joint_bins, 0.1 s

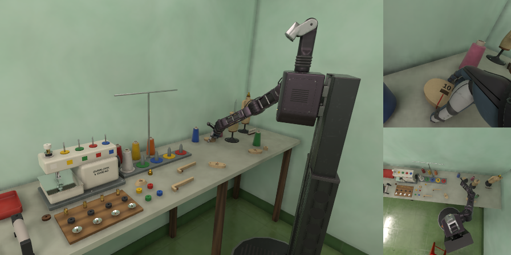R joints 44 40 -73 47 15 -50 140, 564 -437 13, 46 0 -89, 3 -100 2, 51, tips 12 -4 105, 13 83 105, 5 37 62, -8 34 55, -18 33 50. Torso joints 763. Base. Camera 107 1169 625, 34 -89 -30, -93 -37 5

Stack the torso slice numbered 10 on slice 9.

128 128 128 128 128 128 128 147 128 131 128 128 123 128 128 128 128 128 128 128 128 128 128 128 128 128 128
